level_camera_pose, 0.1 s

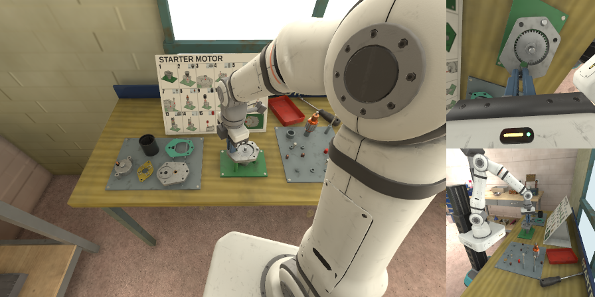R 28 516 406, 0 100 0, 46 0 -89, 7. Camera 605, 0 79 62, 100 0 0
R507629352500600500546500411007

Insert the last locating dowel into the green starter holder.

R507629352500600500545500411016
